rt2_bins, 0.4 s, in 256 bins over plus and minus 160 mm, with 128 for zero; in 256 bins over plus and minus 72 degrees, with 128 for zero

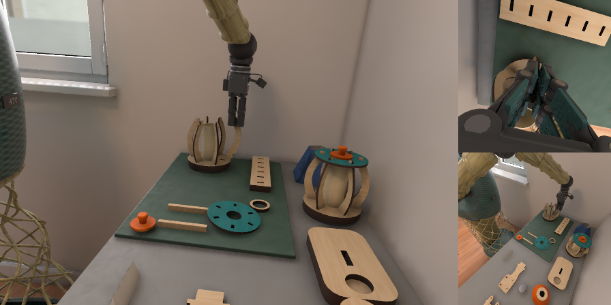R 745 220 179, -1 0 -100, -25 -97 0, 5. Camera 624 -708 389, 11 94 -32, 99 -9 7

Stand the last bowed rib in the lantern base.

0 113 131 124 127 129 128 255
